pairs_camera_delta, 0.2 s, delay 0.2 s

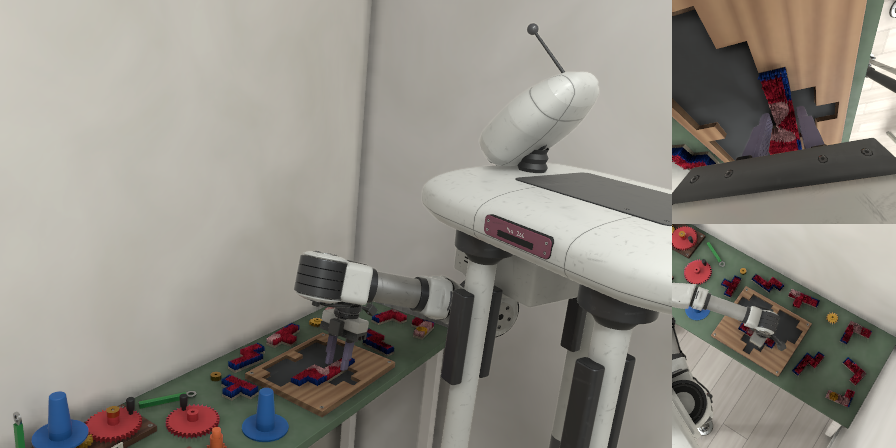R 3 343 1569, -18 98 12, 80 22 -56, 36. Base. Camera 814, 6 -96 -29

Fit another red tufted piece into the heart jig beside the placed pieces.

position x=-32 y=-24 z=-25 rotation rx=+0.0 ry=-0.6 rz=-0.4 grip=+8 | base forward=+0 left=+0 turn_left=+0.0
